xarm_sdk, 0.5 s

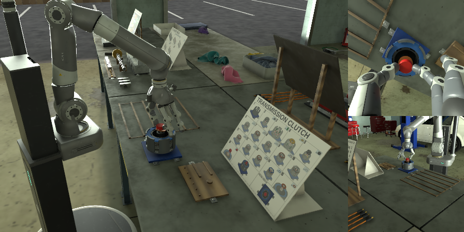R 359 -245 991, 0 -1 -100, 17 -99 1, 31, tips 0 -29 176, 30 96 176, 0 26 177, -30 95 176. Base. Camera -273 -1195 1601, 53 72 -45, 80 -60 0
arm.set_servo_cartesian([359.1, -244.7, 990.7, 179.7, 0.0, 9.5])
arm.set_gripper_position(176)
arm.move_thumb(0.0, -28.9, 175.5)
arm.move_index(30.3, 95.8, 176.2)
arm.move_middle(0.0, 25.8, 177.1)
arm.move_ring(-30.3, 94.6, 176.3)
base.move(0.0, 0.0, 0.0)

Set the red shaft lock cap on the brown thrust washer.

arm.set_servo_cartesian([360.8, -244.8, 989.6, 181.0, 1.0, 9.6])
arm.set_gripper_position(94)
arm.move_thumb(0.0, -17.6, 172.4)
arm.move_index(30.3, 96.4, 175.6)
arm.move_middle(0.0, 10.4, 172.3)
arm.move_ring(-30.3, 94.9, 175.9)
